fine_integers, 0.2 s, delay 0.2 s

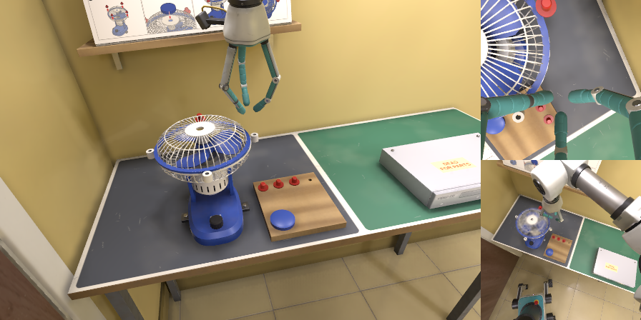R 626 -264 214, 18 -9 -98, 8 -99 11, 21, tips 0 -17 199, 15 8 199, -14 8 199. Base. Camera 182 63 454, 69 -45 -57, -59 -80 -8
62604,-26445,21404,30279,1298,2651,2087,0,-1701,19930,1472,835,19941,-1427,841,19906,0,0,0

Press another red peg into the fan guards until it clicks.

55884,-31288,13324,30511,3061,1147,2097,0,-1698,19914,1439,853,19936,-1474,842,19902,-20,4,-1
